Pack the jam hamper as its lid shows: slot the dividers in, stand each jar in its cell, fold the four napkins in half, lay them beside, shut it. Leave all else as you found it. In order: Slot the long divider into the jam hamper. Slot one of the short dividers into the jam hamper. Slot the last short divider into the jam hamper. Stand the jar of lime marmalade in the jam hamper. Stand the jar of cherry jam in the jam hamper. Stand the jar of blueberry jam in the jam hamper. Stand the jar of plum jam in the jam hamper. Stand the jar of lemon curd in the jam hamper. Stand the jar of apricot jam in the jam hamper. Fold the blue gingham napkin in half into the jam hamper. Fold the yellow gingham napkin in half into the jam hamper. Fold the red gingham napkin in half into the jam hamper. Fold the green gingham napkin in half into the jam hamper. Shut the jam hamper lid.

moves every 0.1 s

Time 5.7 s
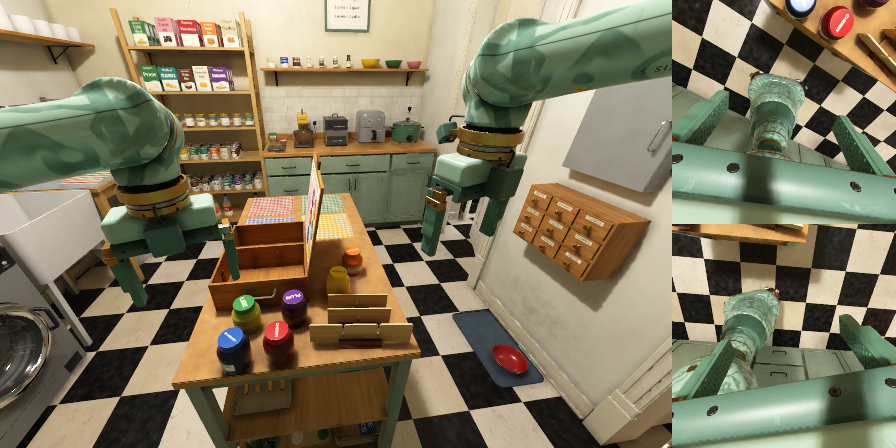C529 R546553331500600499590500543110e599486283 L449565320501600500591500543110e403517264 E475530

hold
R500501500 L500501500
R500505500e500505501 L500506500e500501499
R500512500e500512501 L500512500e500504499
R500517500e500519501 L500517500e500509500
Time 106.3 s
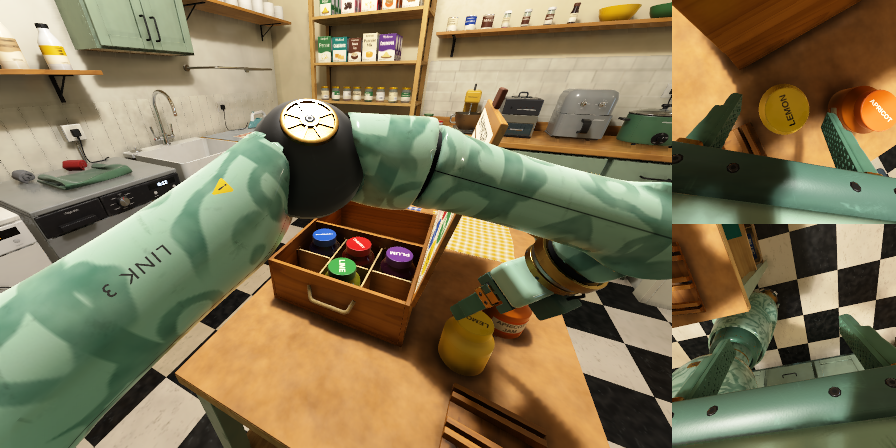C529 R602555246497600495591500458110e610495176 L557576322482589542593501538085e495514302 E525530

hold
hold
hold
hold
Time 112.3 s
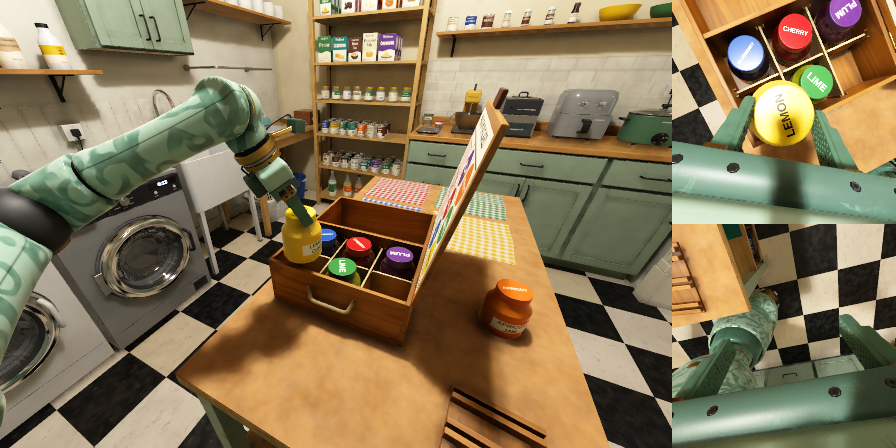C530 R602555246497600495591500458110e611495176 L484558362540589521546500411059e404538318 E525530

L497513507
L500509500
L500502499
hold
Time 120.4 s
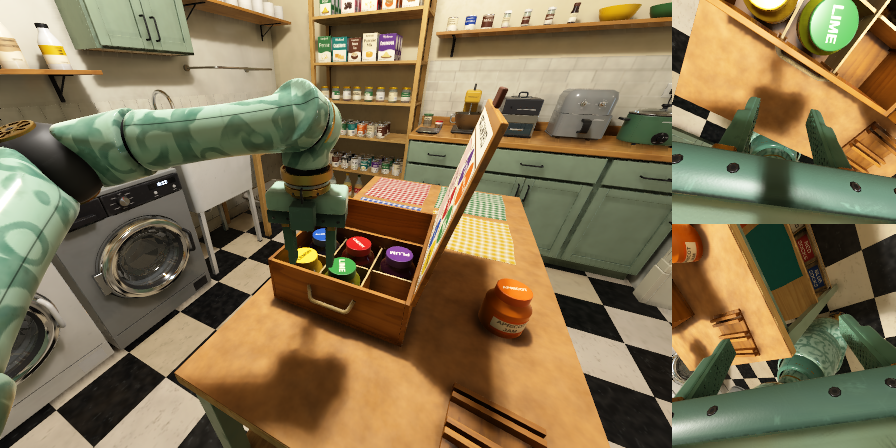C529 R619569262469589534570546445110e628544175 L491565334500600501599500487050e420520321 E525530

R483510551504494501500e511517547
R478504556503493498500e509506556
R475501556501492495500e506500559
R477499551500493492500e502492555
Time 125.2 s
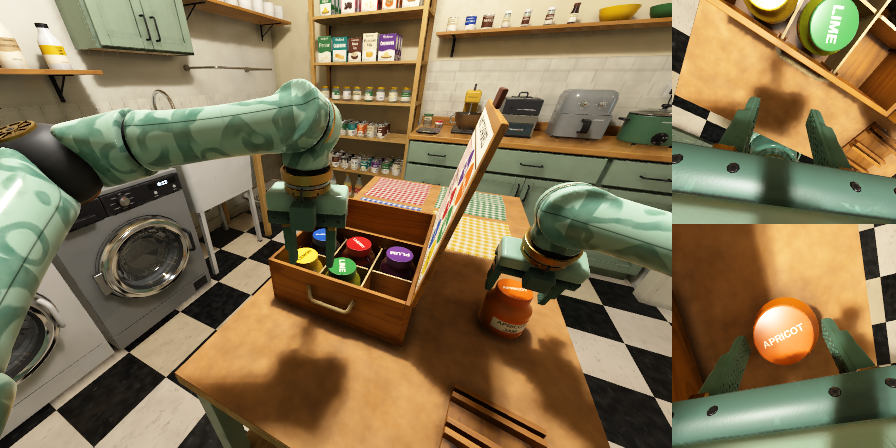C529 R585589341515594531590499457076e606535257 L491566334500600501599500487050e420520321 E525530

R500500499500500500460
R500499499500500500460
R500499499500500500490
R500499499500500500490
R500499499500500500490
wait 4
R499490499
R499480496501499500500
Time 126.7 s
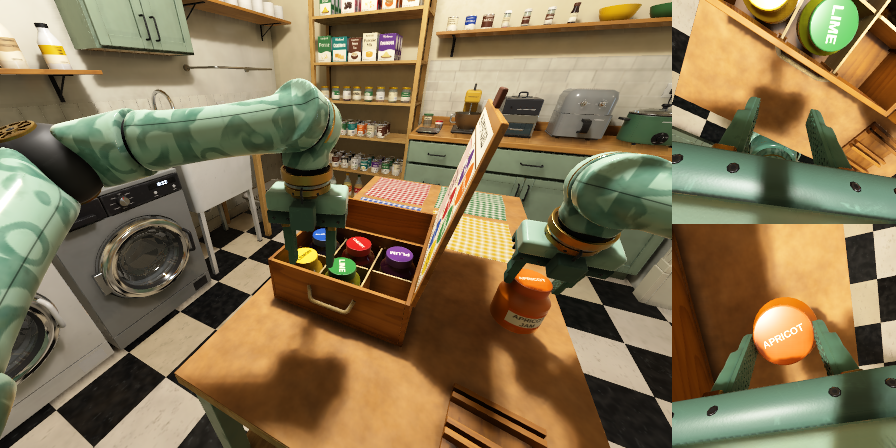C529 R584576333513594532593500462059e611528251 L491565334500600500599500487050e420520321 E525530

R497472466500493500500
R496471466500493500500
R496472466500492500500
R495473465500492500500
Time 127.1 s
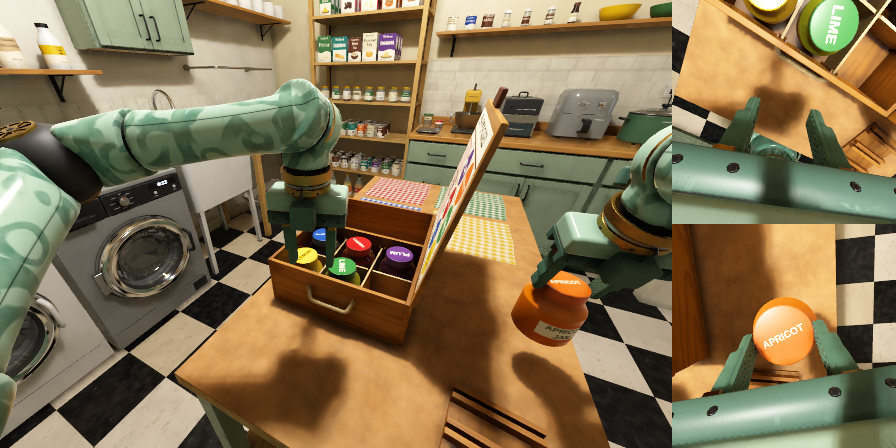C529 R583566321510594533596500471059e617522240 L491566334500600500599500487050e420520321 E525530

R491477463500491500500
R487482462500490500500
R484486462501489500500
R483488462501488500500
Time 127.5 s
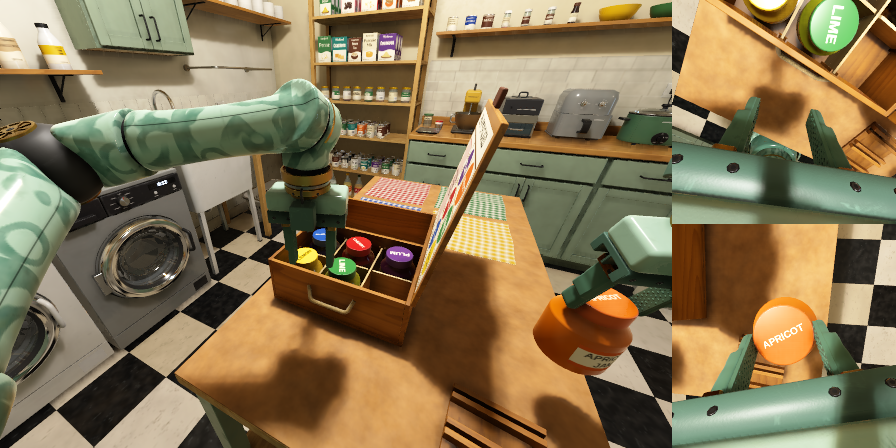C529 R579558304505594534599500486059e622519229 L491566334500600500599500487050e420520321 E525530

R484489464500489500500
R485490467500490500500
R488492474500492500500
R491493480500494500500
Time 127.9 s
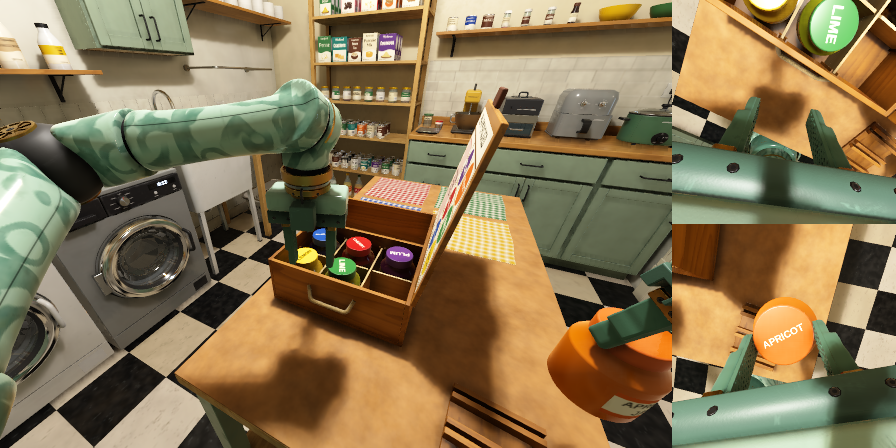C529 R573555290500594535600500501059e624517222 L491566334500600500599500487050e420520321 E525530

R495495489500496500500
hold
hold
hold
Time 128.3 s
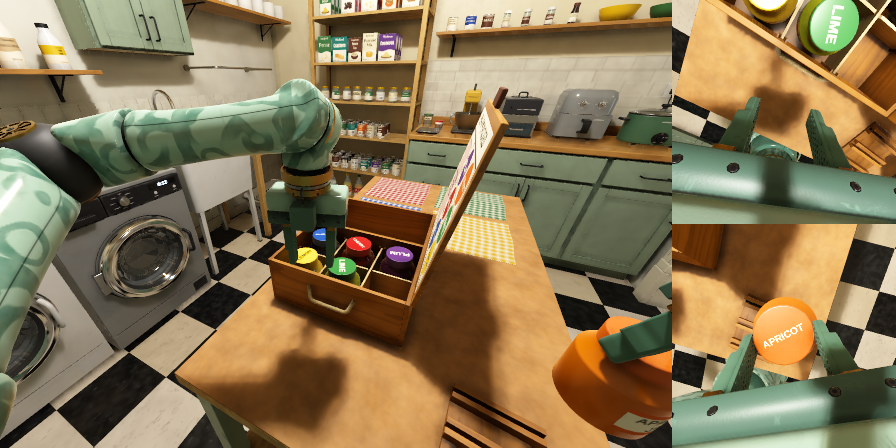C529 R572554288498594534600500504059e624517220 L491566334500600500599501487050e420520321 E525530

hold
B500503499
B498509497
B497515495
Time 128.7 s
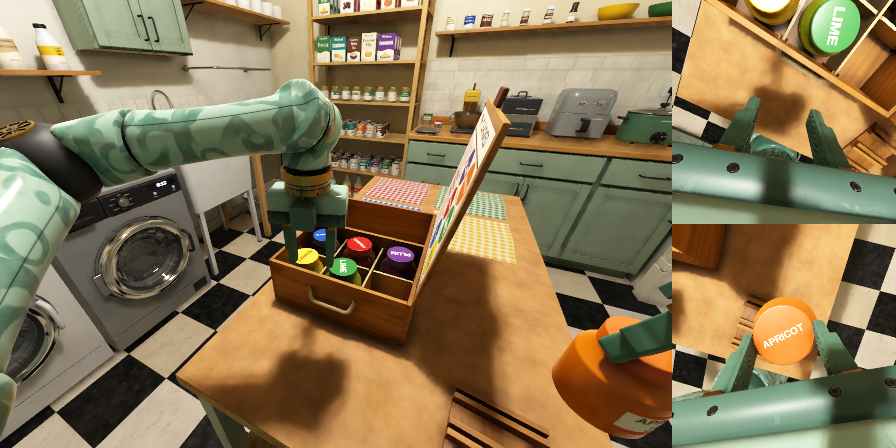C529 R572554288498594534600500504059e625517220 L491566334499600500599501487050e420520321 E525530

B496521493
B495527491
B494532489
B493538488
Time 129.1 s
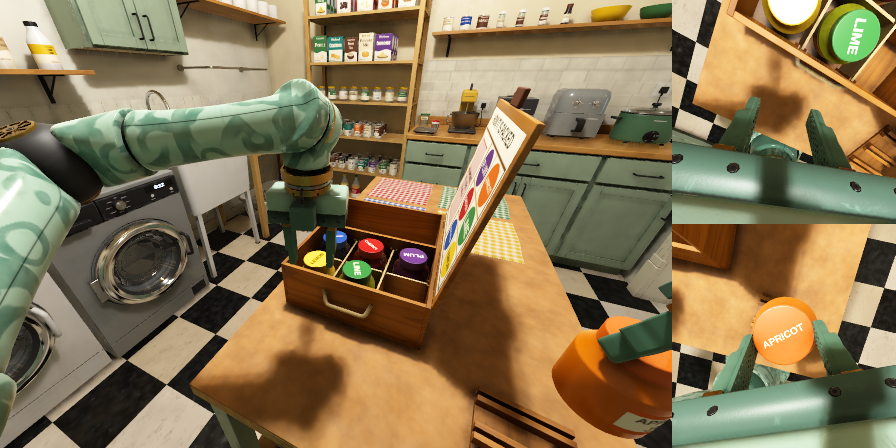C529 R572554288498594534600500504059e626517220 L491566334499600501599501487050e421520321 E525530

B492543486
B491547485
B491551483
B491554482
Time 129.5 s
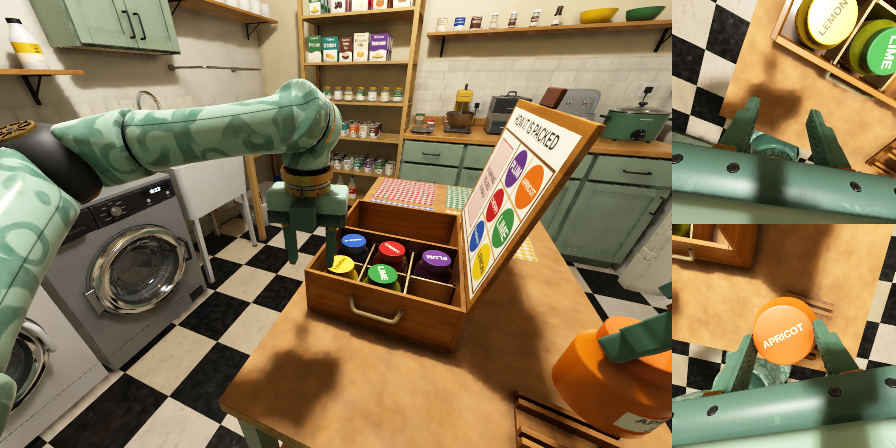C529 R572554288498594534600500504059e627517221 L491565334499600501599501487050e422520320 E525530

B490557481
B489559481
B489560481
B489560481
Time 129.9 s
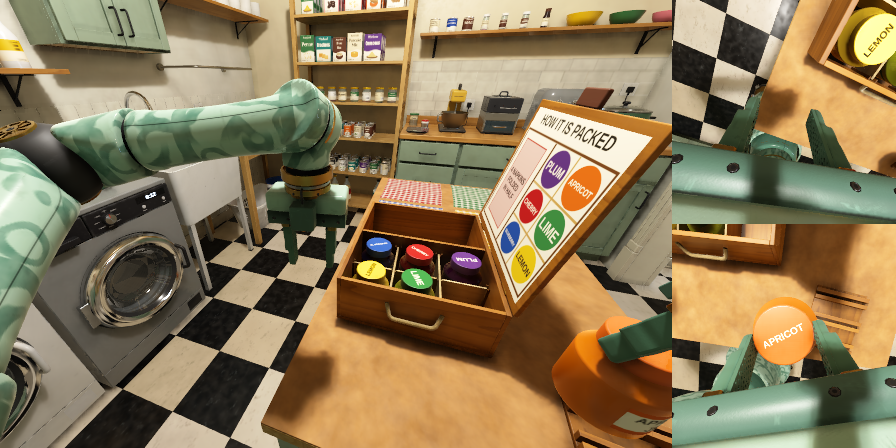C529 R572554288498594534600500504059e627517220 L491565334500600501599501487050e422520320 E525530

B490560480
B490559480
B490557481
B490555482
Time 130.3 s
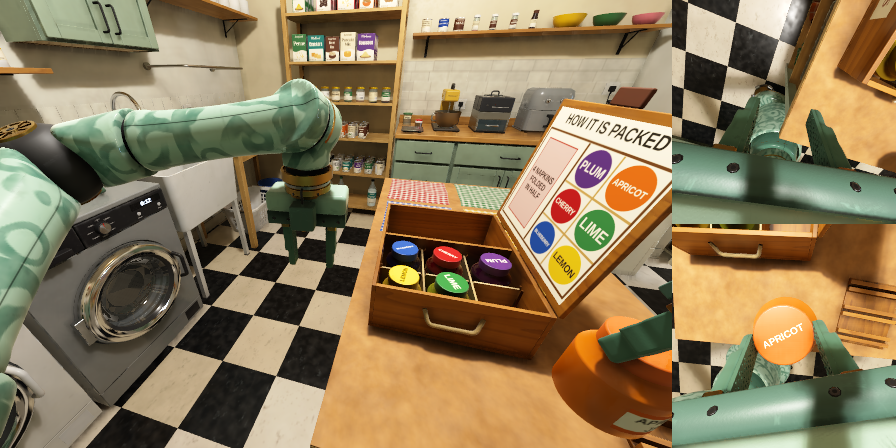C529 R572554288498594534600500504059e624517220 L491566334500600500599500487050e420520321 E525530

B490552483
B491548484
B492545486
B493540487
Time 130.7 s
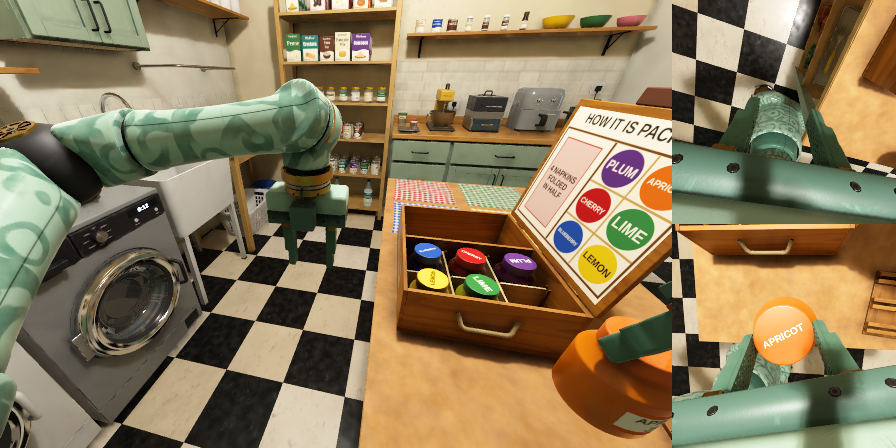C529 R572554288498594534600500504059e626517220 L491566334500600501599500487050e421520320 E525530

B494535489
B495529491
B495523492
B496517494
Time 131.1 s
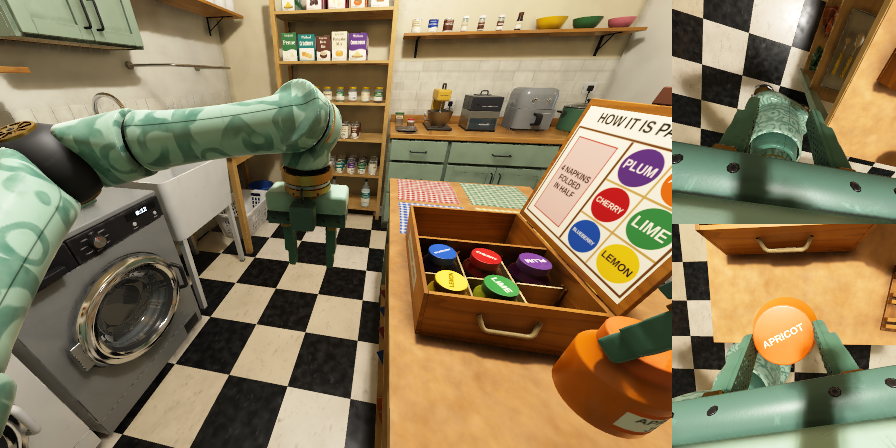C530 R572554288498594534600500504059e625517220 L491566334500600500599500487050e421520321 E525530

B498511496
hold
B500505495
B501512486
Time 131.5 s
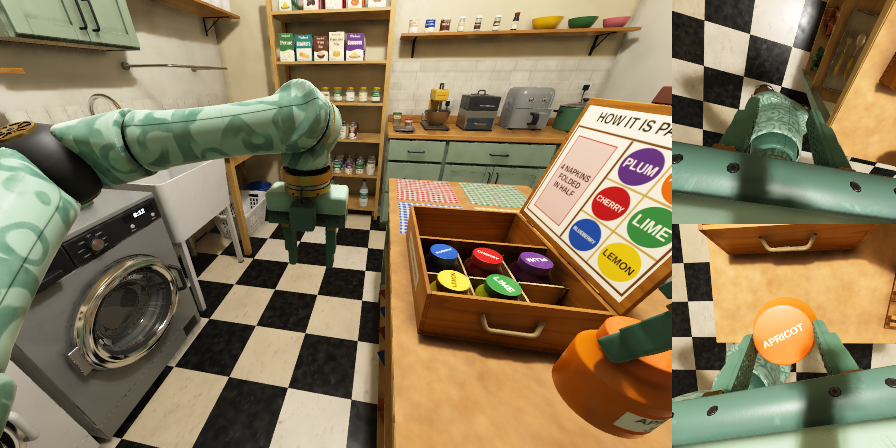C529 R572554288498594534600500504059e624517221 L491565334499600501599501487050e419520321 E525530

B503521474
B505529464
B506537454
B507544444
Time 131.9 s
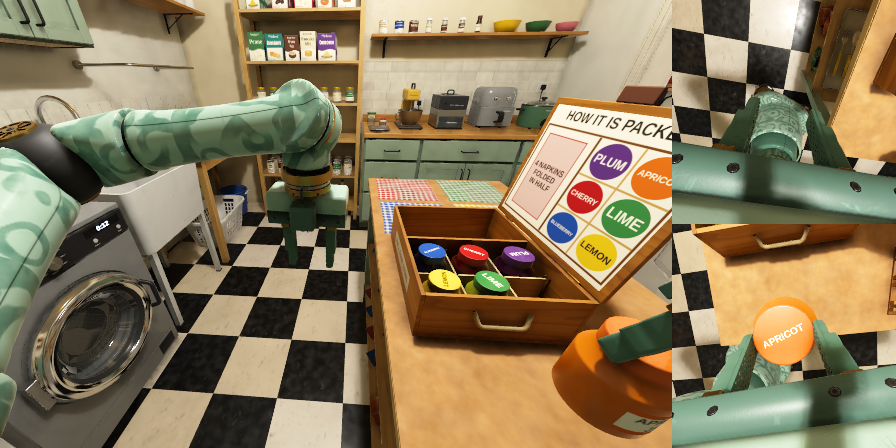C529 R572554288498594534600500504059e626517222 L491566334499600501599501487050e419520319 E525530

B508550437
B509556431
L499500500 B511561425
B512564421
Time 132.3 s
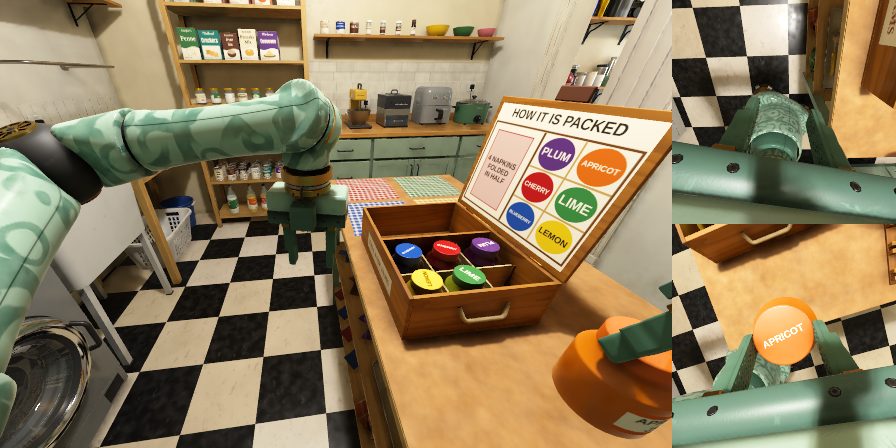C529 R572554288498594534600500504059e627517223 L491565334500600501599501487050e419520318 E525530

B512566418
B512566417
B512565419
B511564421
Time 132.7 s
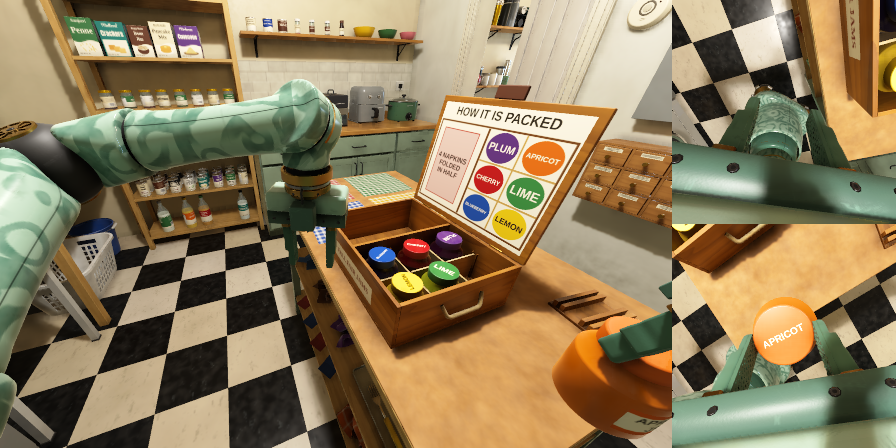C529 R572554288498594534600500504059e627517222 L491566334500600501599501487050e419520318 E525530

B511561425
B510557430
B509551436
B507545444
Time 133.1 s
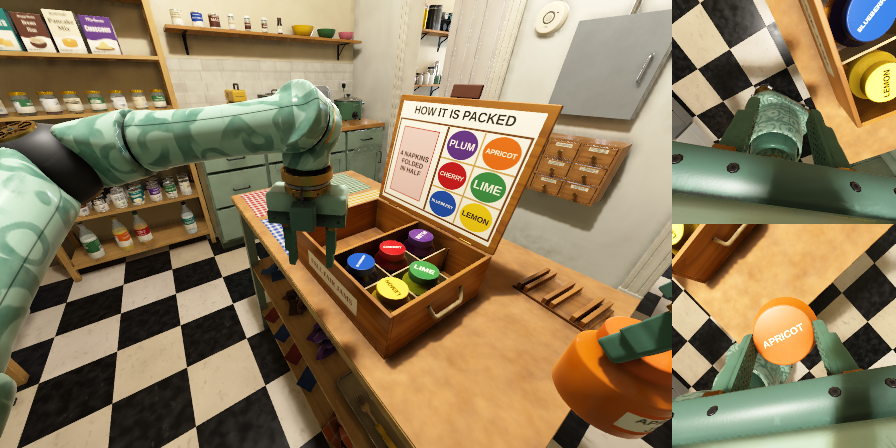C530 R572554288498594534600500504059e626517222 L491566334500600500599500487050e420520318 E525530

B506538453
B504530463
B503521474
B501513485
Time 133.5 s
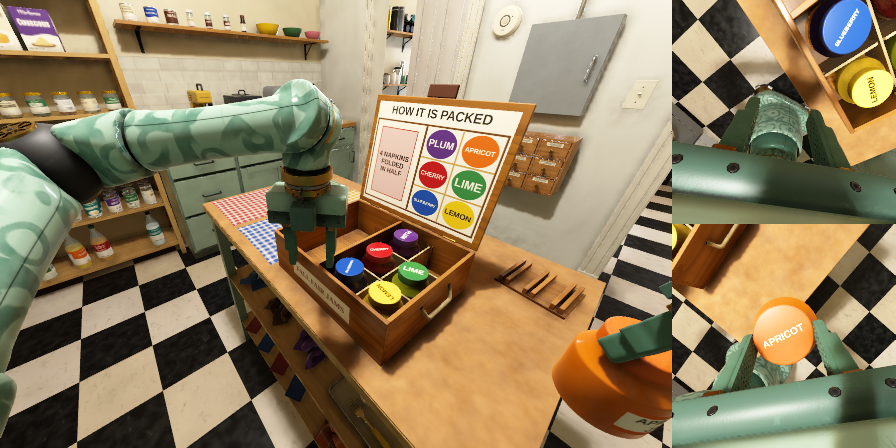C530 R572554288498594534600500504059e625517220 L491566334500600500599500487050e420520320 E525530

hold
hold
hold
hold
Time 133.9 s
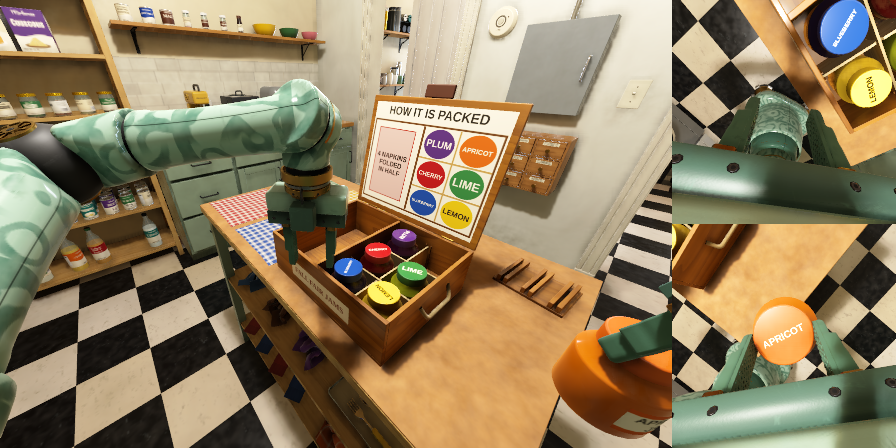C529 R572554288498594534600500504059e624517220 L491566334500600501599501487050e420520321 E525530

hold
hold
hold
hold
B500503499
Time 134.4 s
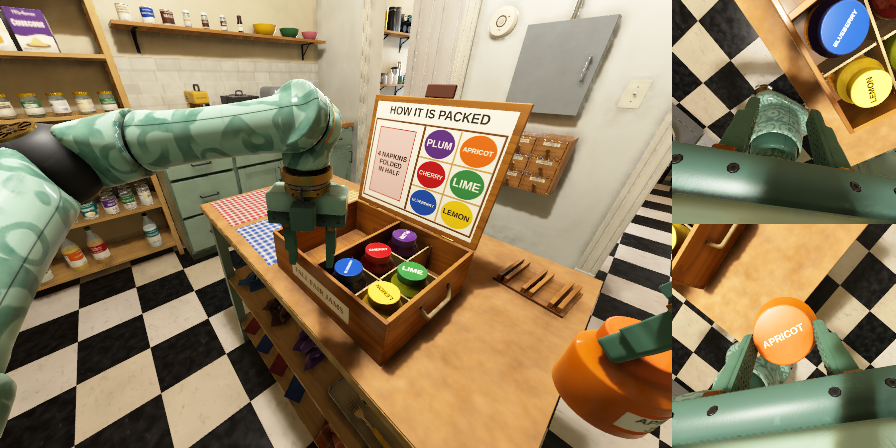C529 R572554288498594534600500504059e624517220 L491566334500600501599501487050e420520321 E525530

B501508496
B503514492
B504520488
B504527484
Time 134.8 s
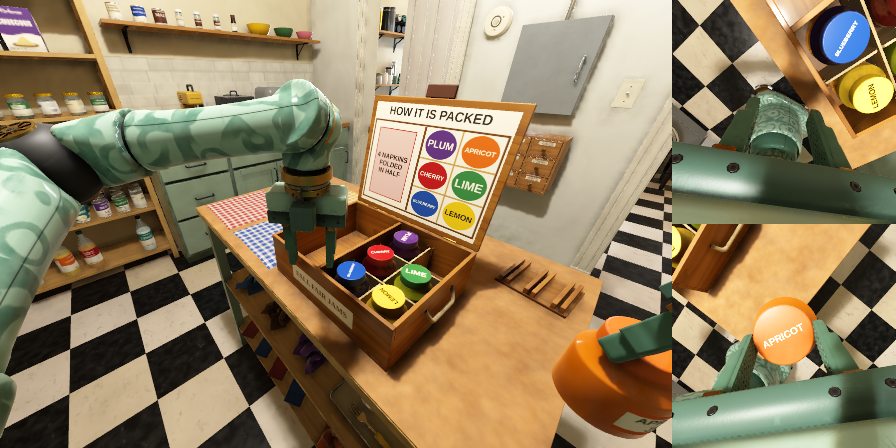C529 R572554288498594534600500504059e625517220 L491566334499600501599501487050e420520320 E525530

B505533480
B507539477
B508545474
B509550471
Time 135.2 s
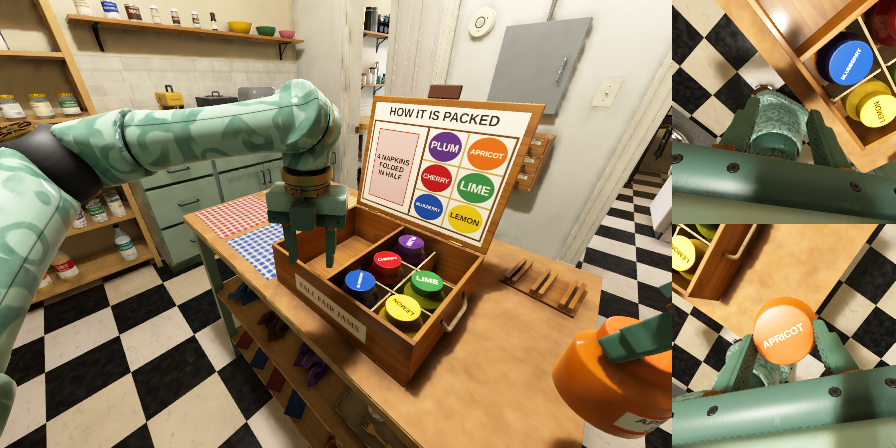C529 R572554288498594534600500504059e626517220 L491566334499600501599501487050e420520319 E525530

B510554468
B511558466
B512563464
B513566462
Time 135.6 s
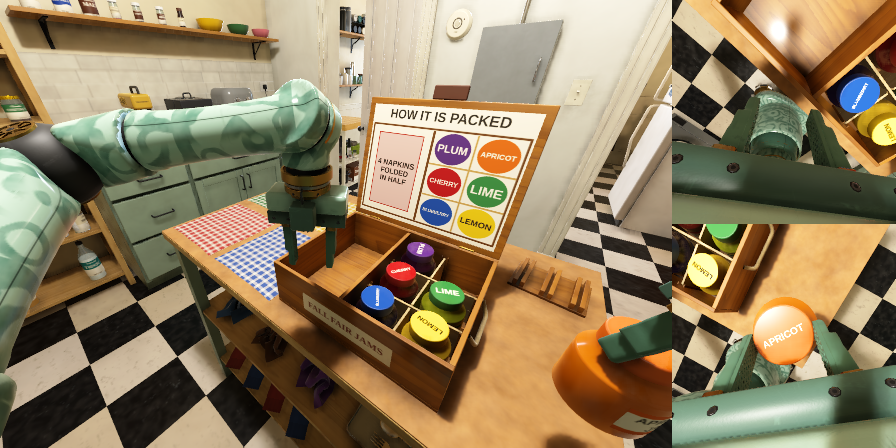C529 R572554288498594534600500504059e627517220 L491566334499600501599501487050e421520319 E525530

B514569460
B514571459
B514573458
B514573457
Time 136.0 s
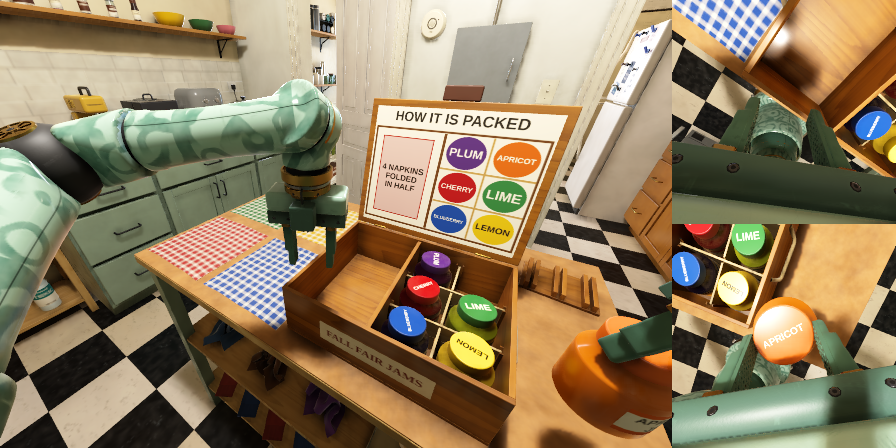C529 R572554288498594534600500504059e627517220 L491566334499600501599501487050e421520318 E525530

B515574456
B515574457
B514573457
B514572458
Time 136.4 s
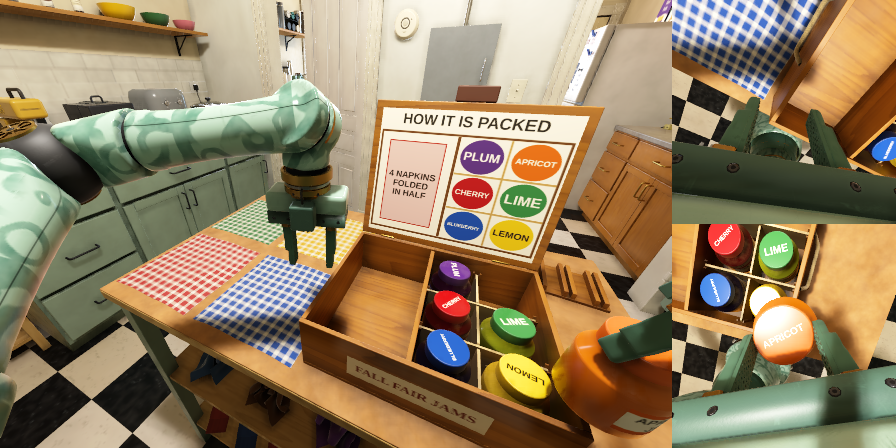C530 R572554288498594534600500504059e627517220 L491566334500600500599500487050e421520318 E525530

B514570459
B513568461
B512565463
B511561464
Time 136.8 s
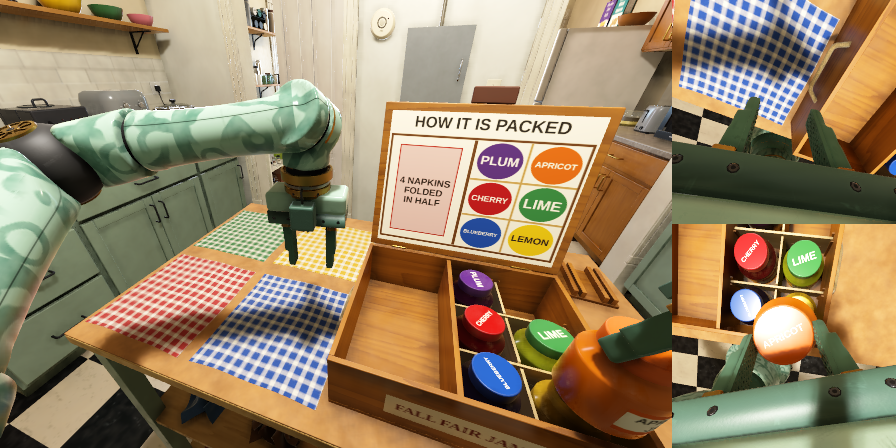C529 R572554288498594534600500504059e627517220 L491566334500600500599500487050e421520319 E525530

B511557466
B510553470
B509548473
B507542475
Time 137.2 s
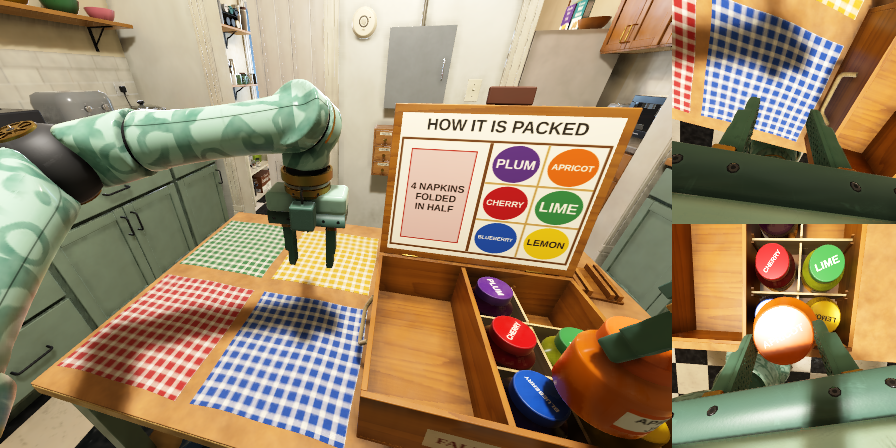C530 R572554288498594534600500504059e626517220 L491566334500600500599500487050e421520319 E525530

B506537478
B505531482
B505525486
B503518490
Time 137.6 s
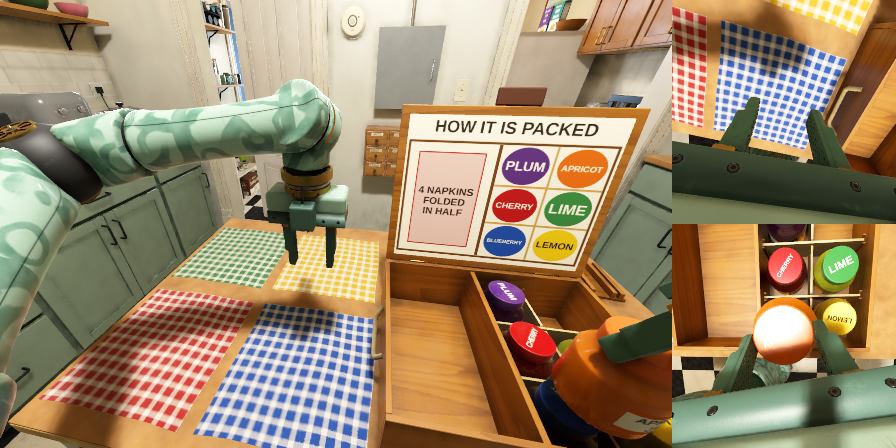C530 R572554288498594534600500504059e625517220 L491566334500600500599500487050e420520320 E525530

B502512493
hold
hold
hold
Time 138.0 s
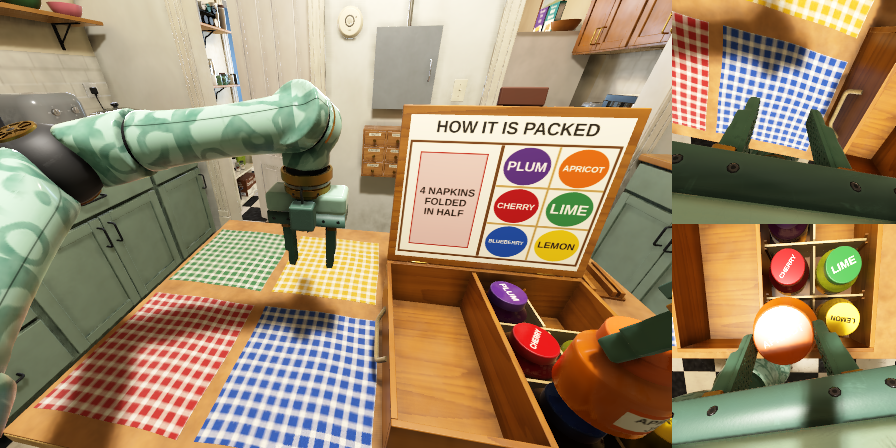C529 R572554288498594534600500504059e624517220 L491566334500600500599501487050e420520321 E525530

hold
hold
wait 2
E493503
E471510
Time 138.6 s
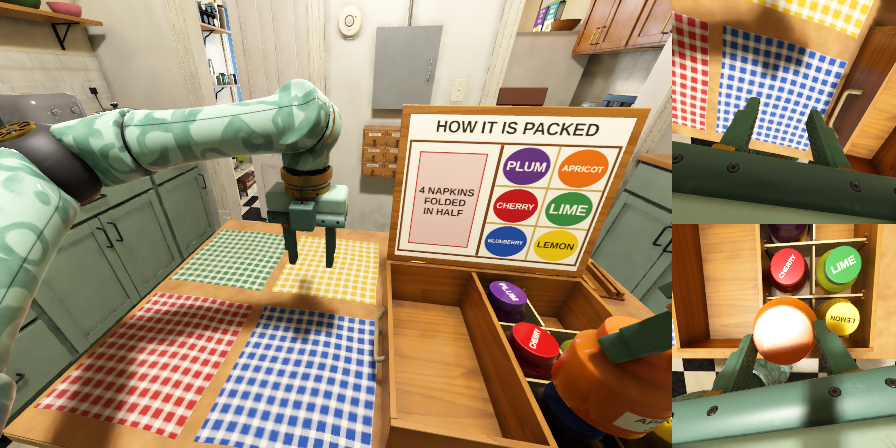C530 R571554288498594534600500505059e624517221 L490566334500600501599501487050e419520321 E525530

E441519
E416527
E411528
E430523
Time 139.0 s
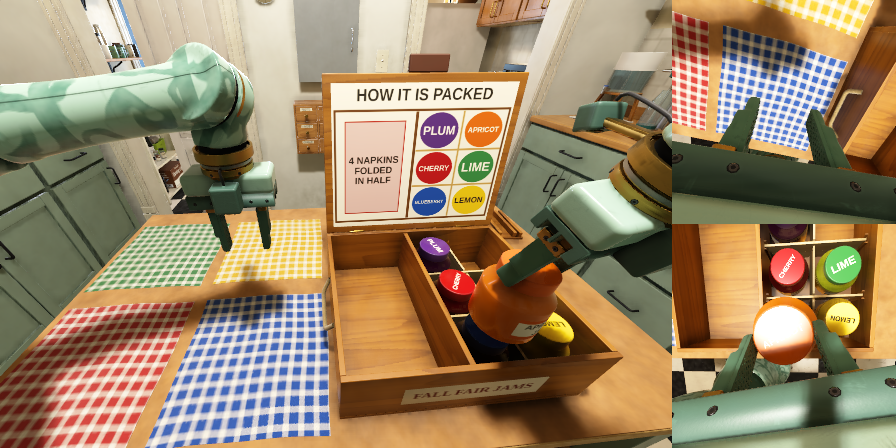C535 R552552307489594532595500533059e621515257 L461564328499600500599501516050e396518295 E508535

hold
hold
hold
hold
